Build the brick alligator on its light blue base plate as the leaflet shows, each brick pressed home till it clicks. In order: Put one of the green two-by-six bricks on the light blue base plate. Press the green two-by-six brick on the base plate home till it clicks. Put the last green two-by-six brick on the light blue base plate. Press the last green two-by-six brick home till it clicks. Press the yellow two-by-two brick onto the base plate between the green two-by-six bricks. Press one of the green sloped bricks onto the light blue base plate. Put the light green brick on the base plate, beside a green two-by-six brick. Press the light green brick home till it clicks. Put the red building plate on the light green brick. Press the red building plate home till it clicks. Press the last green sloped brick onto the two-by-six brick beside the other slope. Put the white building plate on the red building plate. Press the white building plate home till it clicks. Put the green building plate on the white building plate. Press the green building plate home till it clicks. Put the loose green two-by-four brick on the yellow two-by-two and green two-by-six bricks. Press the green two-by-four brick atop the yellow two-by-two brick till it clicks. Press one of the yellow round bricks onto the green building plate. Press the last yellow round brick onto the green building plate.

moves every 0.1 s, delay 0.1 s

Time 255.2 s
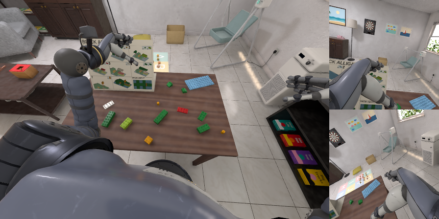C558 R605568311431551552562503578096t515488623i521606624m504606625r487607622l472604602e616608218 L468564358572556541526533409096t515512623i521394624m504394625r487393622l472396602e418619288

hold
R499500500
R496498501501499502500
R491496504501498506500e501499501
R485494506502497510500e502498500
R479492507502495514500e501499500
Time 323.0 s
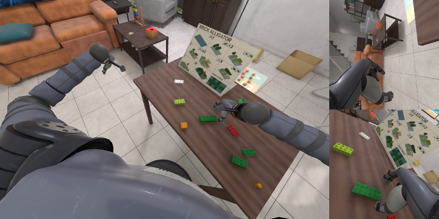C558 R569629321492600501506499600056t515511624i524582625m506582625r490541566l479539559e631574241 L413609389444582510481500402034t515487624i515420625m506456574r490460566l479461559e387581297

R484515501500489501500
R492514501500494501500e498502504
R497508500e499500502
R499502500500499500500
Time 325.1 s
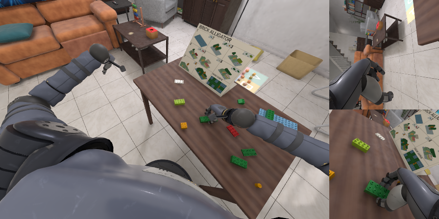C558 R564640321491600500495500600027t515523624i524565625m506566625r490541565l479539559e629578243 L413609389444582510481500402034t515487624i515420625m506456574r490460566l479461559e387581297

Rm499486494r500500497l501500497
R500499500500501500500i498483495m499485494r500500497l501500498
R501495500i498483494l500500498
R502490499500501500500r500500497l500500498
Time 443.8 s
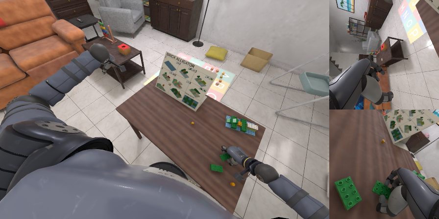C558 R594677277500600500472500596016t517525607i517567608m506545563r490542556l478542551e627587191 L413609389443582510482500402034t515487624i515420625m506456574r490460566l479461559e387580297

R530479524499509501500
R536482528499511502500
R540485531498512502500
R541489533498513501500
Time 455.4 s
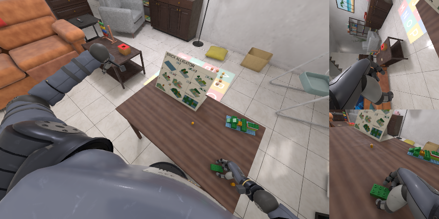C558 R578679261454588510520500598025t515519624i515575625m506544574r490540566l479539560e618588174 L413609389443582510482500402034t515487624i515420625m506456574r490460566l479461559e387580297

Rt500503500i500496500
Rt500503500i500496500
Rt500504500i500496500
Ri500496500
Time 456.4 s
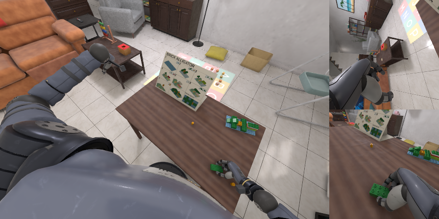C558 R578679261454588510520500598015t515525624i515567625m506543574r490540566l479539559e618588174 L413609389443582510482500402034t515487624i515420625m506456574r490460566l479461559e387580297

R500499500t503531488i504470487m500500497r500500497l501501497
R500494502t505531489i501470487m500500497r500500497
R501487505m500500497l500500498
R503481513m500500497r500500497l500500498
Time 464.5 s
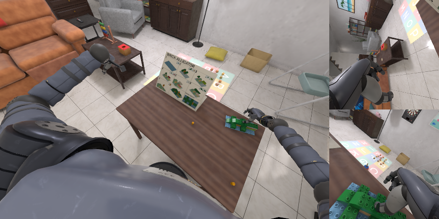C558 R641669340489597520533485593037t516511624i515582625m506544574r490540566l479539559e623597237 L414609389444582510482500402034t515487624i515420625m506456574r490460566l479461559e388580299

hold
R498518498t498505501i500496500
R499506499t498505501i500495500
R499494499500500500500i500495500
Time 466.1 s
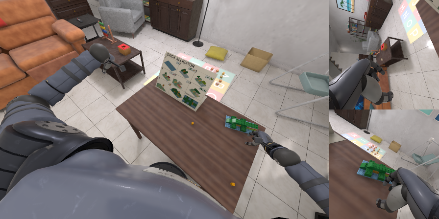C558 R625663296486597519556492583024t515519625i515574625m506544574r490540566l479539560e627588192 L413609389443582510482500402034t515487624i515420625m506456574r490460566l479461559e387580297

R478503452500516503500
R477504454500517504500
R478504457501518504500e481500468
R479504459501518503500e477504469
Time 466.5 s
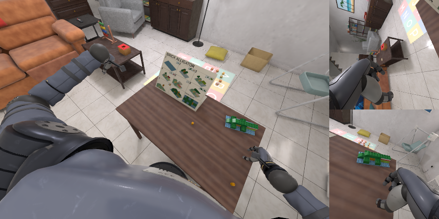C558 R616664276487596523574494568024t515519625i515574625m506544574r490540566l479539560e622585177 L413609389443582510482500402034t515487624i515420625m506456574r490460566l479461559e387580297

R479505463502518503500e471509469
R480505466502518503500e467512471
R481505468502518503500e464512473
R481506470502518502500e462512475
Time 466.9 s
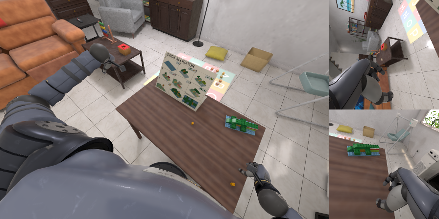C558 R607665260489595530589496545024t515519625i515574625m506544574r490540566l479539560e610588163 L413609389443582510482500402034t515487624i515420625m506456574r490460566l479461559e387580298

R481507472502518502500
R482508474502517502500
R483511478502516502500
R485513482502514502500e466510490
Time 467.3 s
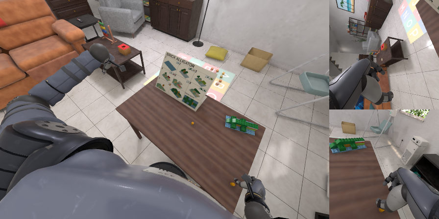C558 R598668246496593536599498516024t515519625i515574625m506544574r490540566l479539560e588594151 L413609389443582510482500402034t515487624i515420625m506456574r490460566l479461559e387580298

R490514488501510502500e477509496
R495514494500505501500e486508500
R499509498500502500500e494505501
R500503499
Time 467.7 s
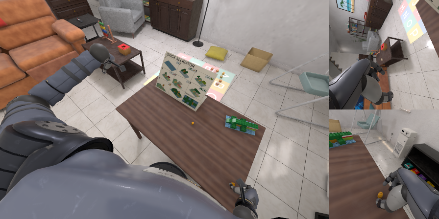C558 R595673242499593537600500504024t515519625i515574625m506544574r490540566l479539560e581596150 L413609389443582510482500402034t515487624i515420625m506456574r490460566l479461559e387580298

hold
hold
R500505500t500506500i500496500
R500510501i500495500
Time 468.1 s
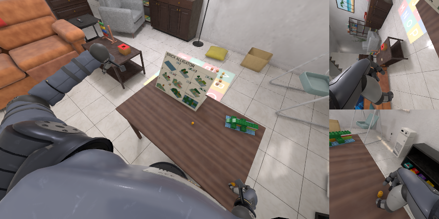C558 R595674241499593537600500503024t515519625i515574625m506544574r490540566l479539560e580597150 L413609389443582510482500402034t515487624i515420625m506456574r490460566l479461559e387580298

R500511501t500506500i500495500
R500510500t500505500i500495500
R500506500t500505500i500495500
R500503500t500505500i500495500
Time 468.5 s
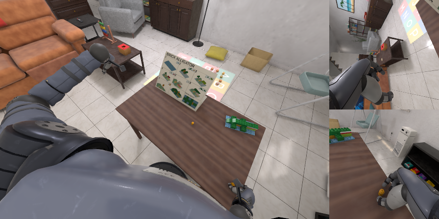C558 R595678242499593537600500503015t515526625i515569626m507544574r490540566l479539560e579599151 L413609389443582510482500402034t515487624i515420625m506456574r490460566l479461559e387580297

Rt500505500i500494500
Rt500504500i500494500
Rt500505500i500494500
Rt500505500i501494500
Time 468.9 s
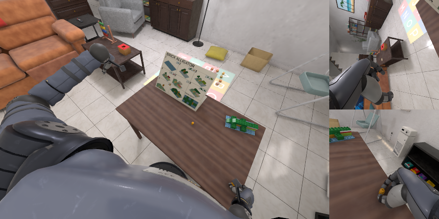C558 R595679242499593537600500503006t515532625i515562626m507544574r490540566l479539560e579599151 L413609389443582510482500402034t515487624i515420625m506456574r490460566l479461559e387580297

Rt500503499i501496499
Rt500507497i501492497m500500498r500500498l500500498
Rt501511496i502489496m500500497r500500497l501500497
Rt501512496m500500497r500500497
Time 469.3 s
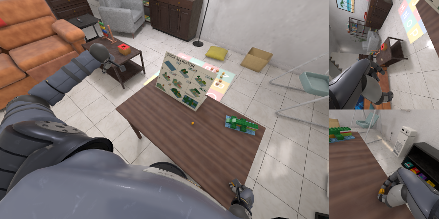C558 R595679242499593537600500503004t515533625i516560626m507544574r490540566l479539560e579599151 L413609389443582510482500402034t515487624i515420625m506456574r490460566l479461559e387580298

Rt502512496i502489496m500500497r500500497l501501497
Rm500500497r500500497
Ri501488496m500500497r500500497l500500498
Rm500500497r500500497l500500498
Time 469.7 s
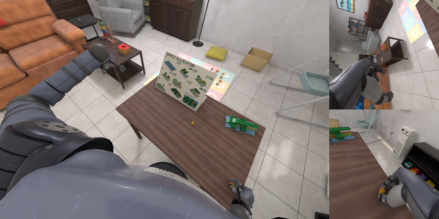C558 R595679242499593537600500503003t515534624i516559625m507544569r490540561l479540555e579599151 L413609389443582510482500402034t515487624i515420625m506456574r490460566l479461559e387580297

R500499500
R501494501t501511497m500500497r500501497l500501498
R503487504e508496500
R508479512m500500497l500501498e514498504
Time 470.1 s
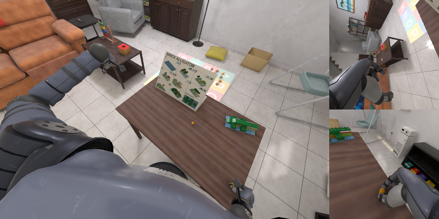C558 R595678242499593537600500503003t515534624i516559626m507544567r490540559l479540553e579599151 L413609389443582510482500402034t515487624i515420625m506456574r490460566l479461559e387580297

R514475522500499500500e519503510
R520476533500498500500i502489496m500501498r499501499e523510519
R525478541500498500500e526515527
R527482545500498500500e526518533
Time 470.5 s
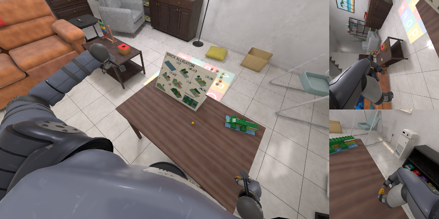C558 R600668251499593538600500505003t515533624i516559625m507544564r490541557l478541552e587600156 L413609389443582510482500402034t515487624i515420625m506456574r490460566l479461559e387580298

R528486546500498500500t502512497r500502499l500501499e525518536
R528490546500497500500e522517539
R528491546500497500500e520516540
R528493546500498500500e518514542
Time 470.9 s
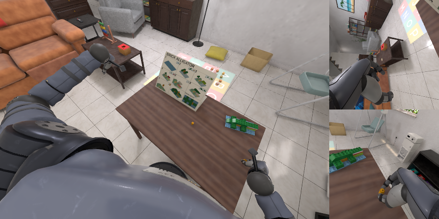C558 R612662271497593537600500508003t515533624i516559625m507545563r490543556l478542551e597608171 L413609389443582510482500402034t515487624i515420625m506456574r490460566l479461559e387580297

R529495547500498500500e516512543
R529496547500497499500e513510543
R528497547e511508544
R528499547500498500500
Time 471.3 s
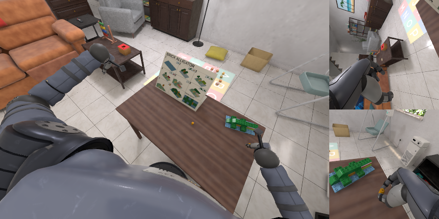C558 R626660294496593536599499512003t515534624i516559625m507545563r490543556l478542551e605614195 L413609389443582510482500402034t515487624i515420625m506456574r490460566l479461559e387580297

R529500547500497500500
R529502546
R527504545501498500500
R524507540501498500500
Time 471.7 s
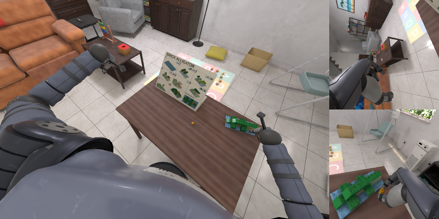C558 R639660315495593536599500515003t515534624i516559625m507545563r490543556l478542551e607616215 L413609389443582510482500402034t515487624i515420625m506456574r490460566l479461559e387580297

R520510533500498499500e502496535
R513511522
R507510511
R503507504
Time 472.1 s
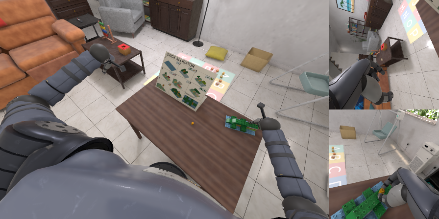C558 R646664328494593536598500518003t515534624i516559625m507545563r490543556l478542551e607615227 L413609388443582510482500402034t515487624i515420625m506456574r490460566l479461559e387580297

hold
hold
R499500499
hold
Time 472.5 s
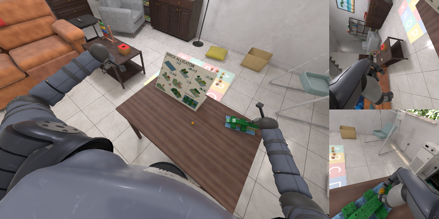C558 R647665329494593536598499518003t515534624i516559625m507545563r490543556l478542551e607615228 L413609389443582510482500402034t515487624i515420625m506456574r490460566l479461559e387580297

R501502500
R502504500
R501504500
R500504500
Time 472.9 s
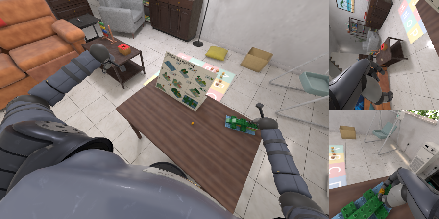C558 R647666328494593536598499517003t515534624i516559625m507545563r490543556l478542551e607615228 L413609389443582510482500402034t515487624i515420625m506456574r490460566l479461559e387580297

R500503500
hold
R500500500
R499500500
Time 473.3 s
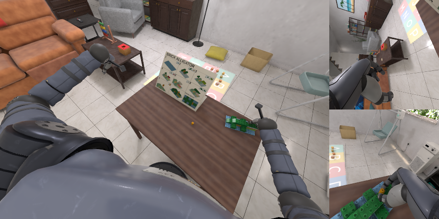C558 R647667329494593536598499518003t515534624i516559625m507545563r490543556l478542551e607615228 L413609389443582510482500402034t515487624i515420625m506456574r490460566l479461559e387580297

R499501500
R500501500
hold
hold
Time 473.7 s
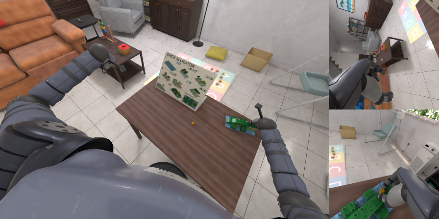C558 R647668329494593536598499518003t515534624i516559625m507545563r490543556l478542551e606615228 L413609389443582510482500402034t515487624i515420625m506456574r490460566l479461559e387580297

R500502500
hold
R500502500
hold
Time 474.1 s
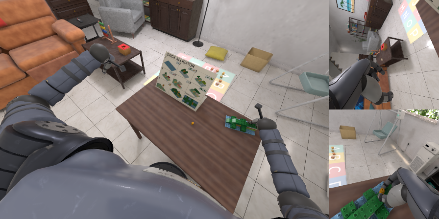C558 R647668329494593536598499518003t516534624i516559625m507545563r490543556l478542551e606615228 L413609389443582510482500402034t515487624i515420625m506456574r490460566l479461559e387580298

hold
R500500500
R500498500
R501498499502500500500
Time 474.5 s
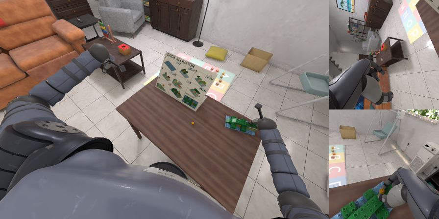C558 R647668329494593536598499518003t516534624i516559625m507545563r490543556l478542551e606615228 L413609389443582510482500402034t515487624i515420625m506456574r490460566l479461559e387580297

R501498499504500501500
R501500499
R500502500
R500503500
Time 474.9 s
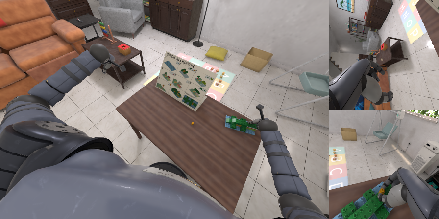C558 R647667329494592539598499518003t516534624i516559625m507545563r490543556l478542551e607616227 L413609389443582510482500402034t515487624i515420625m506456574r490460566l479461559e387580298

hold
hold
R499502500
R499503500
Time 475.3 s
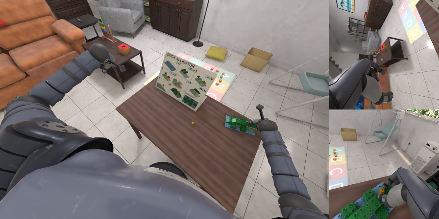C558 R647668329494592539598499518003t516534624i516559625m507545563r490543556l478542551e606616227 L413609389443582510482500402034t515487624i515420625m506456574r490460566l479461559e387580298

hold
R500503500
hold
hold
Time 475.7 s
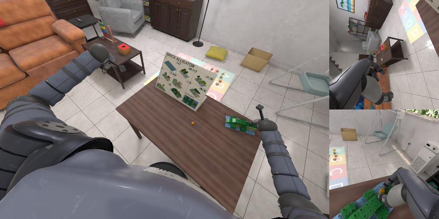C558 R647668329494592540598499518003t516534624i516559625m507545563r490543556l478542551e606616227 L413609389443582510482500402034t515487624i515420625m506456574r490460566l479461559e387580298

R500501500
R499498500
R499498500
R500498501
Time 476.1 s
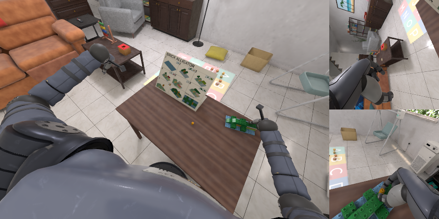C558 R647667328493592539598500518003t516534624i516559625m507545563r490543556l478542551e606616227 L413609389443582510482500402034t515487624i515420625m506456574r490460566l479461559e387580297

hold
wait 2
R500501500
hold
R500502500
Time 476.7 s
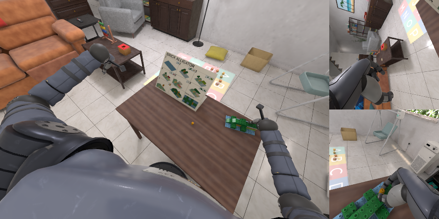C558 R647667329494592539598499518003t516534624i516559625m507545563r490543556l478542551e606616227 L413609389443582510482500402034t515487624i515420625m506456574r490460566l479461559e387580297

R500502500
hold
R500501500
hold
hold
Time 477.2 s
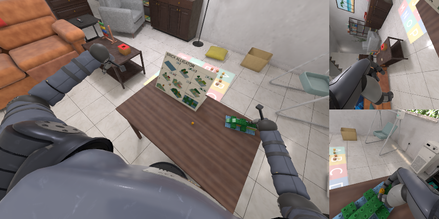C558 R647668329494592539598499518003t516534624i516559625m507545563r490543556l478542551e606616227 L413609389443582510482500402034t515487624i515420625m506456574r490460566l479461559e387580297

R500503500
R500505500
R500506499
R500506500
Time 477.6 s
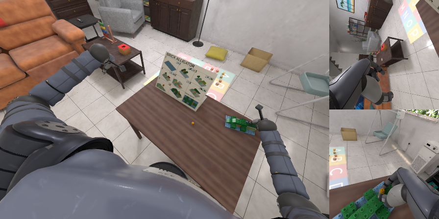C558 R647669329494592539598499517003t516534624i516559625m507545563r490543556l478542551e606616227 L413609389443582510482500402034t515487624i515420625m506456574r490460566l479461559e387580298

R500505500
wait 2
R500503500t501506498i501495498
R500501500500500500500t500501500i500500501
R500500500t500498500i500501500
R500498500t500497500i500502500
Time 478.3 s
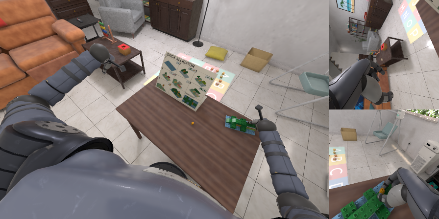C558 R647669329494592540598499518004t516533624i516560625m507545563r490543556l478542551e606616227 L413609389443582510482500402034t515487624i515420625m506456574r490460566l479461559e387580298

R500492500t500496500i500503499
R498485500t500493500i499508500m500500502r500499502l500499501
R485480500500498500500t499489500i499512500m500500504r500500504l501497503
R471479501500496500500m500499504r500499504l501498506e501501492
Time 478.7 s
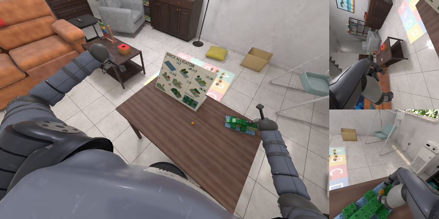C558 R646664329494592540598499518013t516527625i516566625m507545564r490543557l478542551e606616226 L413609389443582510482500402034t515487624i515420625m506456574r490460566l479461559e387580297

R459484502499495500500m500498508r500498507l501498505e497503493
R452489502499495500500m499499507l500500502e492506496
R449493503500494500500r500499502l500500502
R449496503500494500500r500500502l500500502
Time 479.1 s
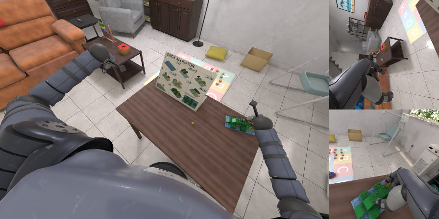C558 R630658329491592539597499524023t515520624i515574625m507543572r490541563l479539556e605617224 L413609389443582510482500402034t515487624i515420625m506456574r490460566l479461559e387580297

R449497502499494500500m500500501
R448499502499494500500l500500502e486509503
R449501503500494501500r500499501e486508504
R449502503500494501500
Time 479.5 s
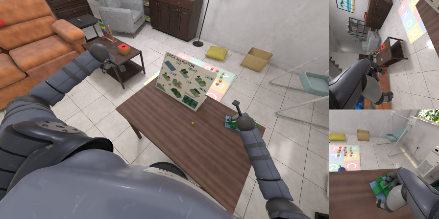C558 R607657330489592537595499533024t515520624i515574625m506543574r490541565l478539559e598622224 L413609389443582510482500402034t515487624i515420625m506456574r490460566l479461559e387580297

R449504502499494500500
R449506502499494500500l501500500
R450507503499494500500e480508507
R450509503500494500500e481507507
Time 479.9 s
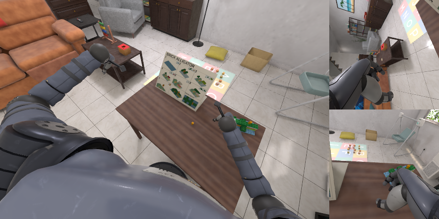C558 R582659331484592535591500542024t515519624i515574625m506543574r490540566l479539559e587627227 L413609389443582510482500402034t515487624i515420625m506456574r490460566l479461559e387580297

R451512503500494500500e479507506
R452516502499494501500e477507506
R457521502499495501500e478505505
R465525501500496500500e481504503
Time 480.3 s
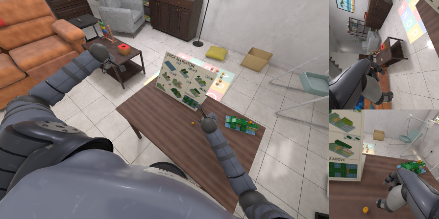C558 R560665332481593533587500550024t515519624i515574625m506543574r490540566l479539559e578629230 L413609389443582510482500402034t515487624i515420625m506456574r490460566l479461559e387580297

R479523501
R491518500500499500500
R497509500
hold
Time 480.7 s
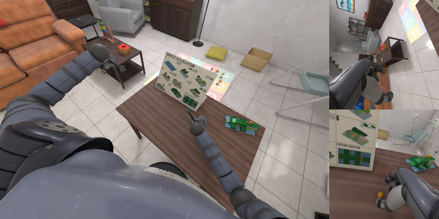C558 R552674332481593532585500552024t515519624i515574625m506543574r490540566l479539559e574630230 L413609389443582510482500402034t515487624i515420625m506456574r490460566l479461559e387580297

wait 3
R501500500
hold
R501500500
hold
hold
R500505499t500505500i500496500
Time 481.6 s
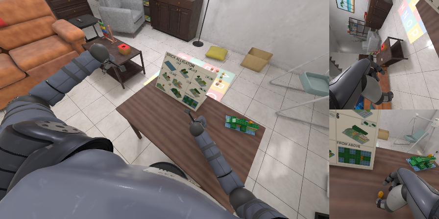C558 R552674332481593532585500552024t515519624i515574625m506543574r490540566l479539559e574630230 L413609389443582510482500402034t515487624i515420625m506456574r490460566l479461559e387580297

R500510499i500495500
R500511499t500505500i500495500
R500509500t500505500i500495500
R500506500t500504500i500495500
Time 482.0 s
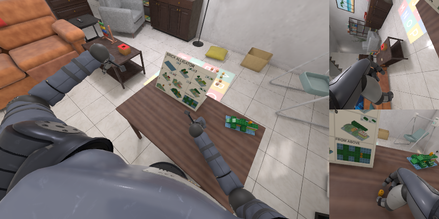C558 R553678332481593532585500552016t515525625i515569626m506543574r490540566l479539559e573631229 L413609389443582510482500402034t515487624i515420625m506456574r490460566l479461559e387580297

R500503500t500504500i500495500
Rt500505500i500495500
Ri500494500
Rt500504500i500494500
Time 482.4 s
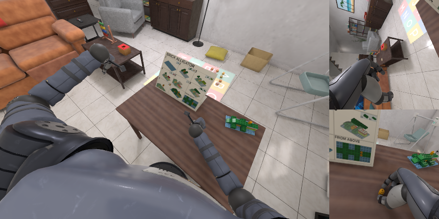C558 R553679332481593532585500552008t515530625i516564626m506543574r490540566l479539559e573631229 L413609389443582510482500402034t515487624i515420625m506456574r490460566l479461559e387580297

Rt500505500i501494500
Rt500505500i501494500
Rt500503499i501496499
Rt501507497i501491496m500500498r500501498l500500499
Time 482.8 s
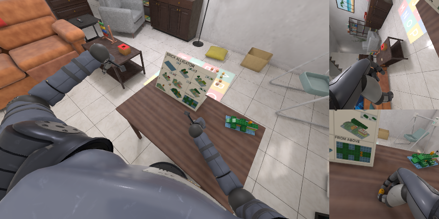C558 R552679332481593532585500552004t515533625i516560627m506543574r490540566l479539559e573631229 L413609389443582510482500402034t515487624i515420625m506456574r490460566l479461559e387580297

R500501500t501512496i502488495m500500497r500500497l500500497
Rt501512496m500500497
Rt501513496m500500497r500500497l501500497
Rm500500497r500500497
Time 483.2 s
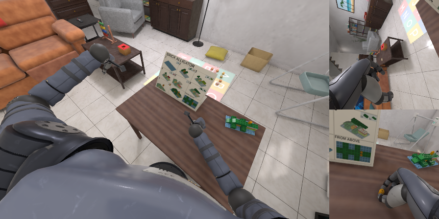C558 R552679332481593532585500552003t515533624i517558625m506543571r490540563l479539557e573631229 L413609389443582510482500402034t515487624i515420625m506456574r490460566l479461559e387580297

Rt501512497m500500497l501501498
R500499500m500500497r500500497l500500498
R501494499
R503488499t502512496m500500497r500501497l500500498
